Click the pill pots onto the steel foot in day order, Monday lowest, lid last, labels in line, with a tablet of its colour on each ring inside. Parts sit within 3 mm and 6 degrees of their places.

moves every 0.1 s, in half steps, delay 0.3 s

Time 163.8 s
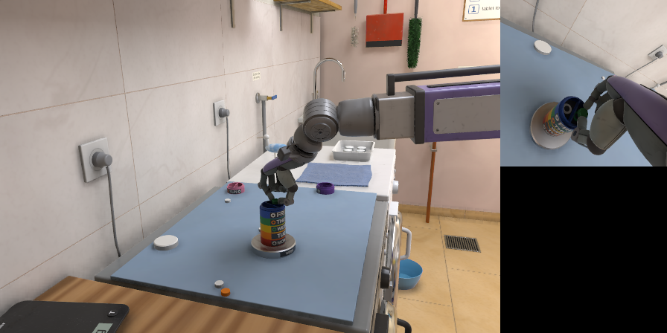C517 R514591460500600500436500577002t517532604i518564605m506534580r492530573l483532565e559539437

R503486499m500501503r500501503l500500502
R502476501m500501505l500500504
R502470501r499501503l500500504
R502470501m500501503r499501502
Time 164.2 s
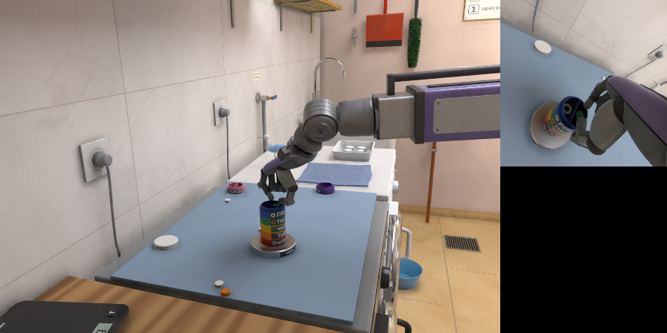C517 R514590460500600500436500577004t518531604i518564605m506534580r492530573l483531565e559538437

R503476502m500501502l500501502
R502484501m500501502r500500501l500501502
R502492501
hold
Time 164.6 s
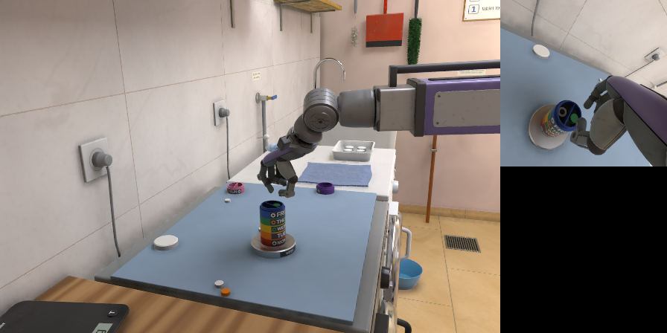C517 R514585460500600500436500577005t518530604i518565605m506535585r491531577l482531569e559534437

hold
R498500511t500498500i499502500
R493504524
R484510542
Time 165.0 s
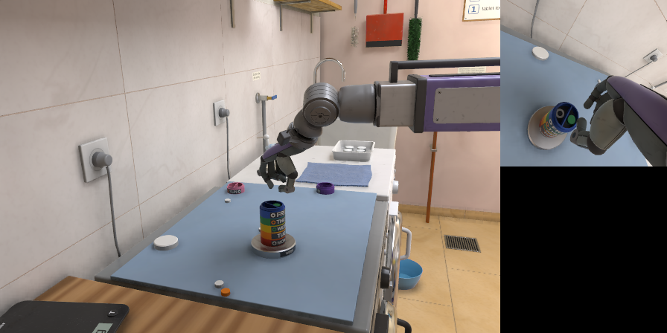C517 R514584460500600500436500577005t518530604i518565605m506536587r491531579l482532570e559533437

R476514558i500501500
R469520575
R464524583
R464528586
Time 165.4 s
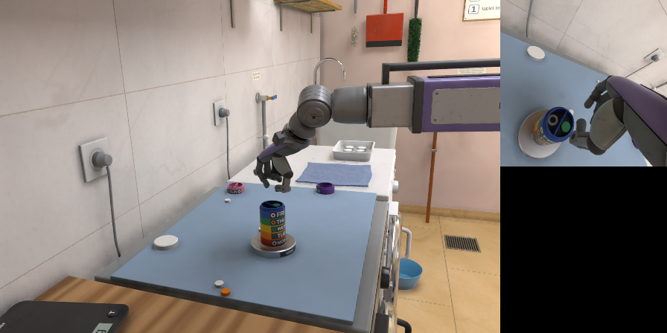C517 R510586468500600499436501577008t518528604i518567605m506536587r491531579l482532570e555535444

R466532587
R467534585
R465534584
R465534584
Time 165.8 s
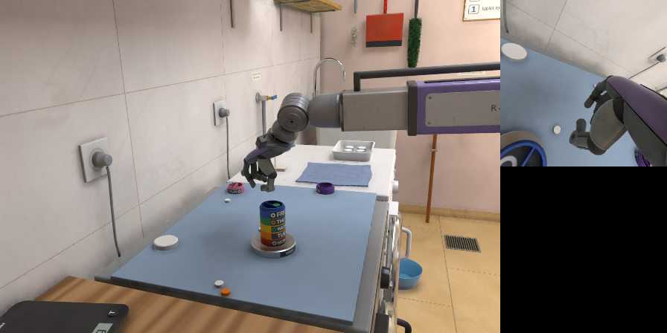C517 R502592486501600499436501577008t518528604i518567605m506536587r491531579l482532570e546540459

R465534584
R466534582
R465536584
R465534584
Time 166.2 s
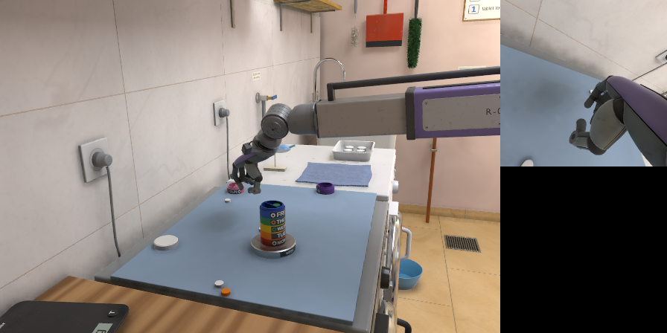C517 R494600504500600499436501577008t518528604i518567605m506536587r491531579l482532570e537547475

R466534582
R470530573
R474524562
R483518543
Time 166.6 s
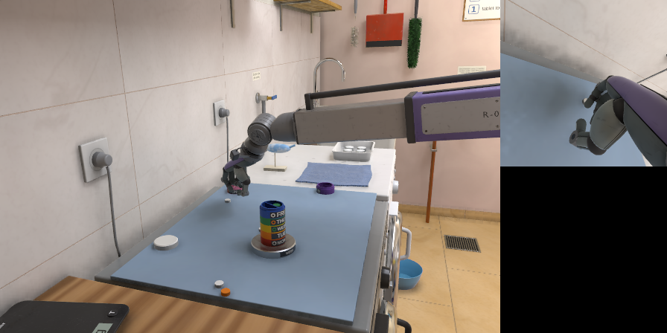C517 R486608522501600499436501577008t518528604i518567605m506536587r491531579l482532570e528554492

R491510527
R498502515
hold
R503498499
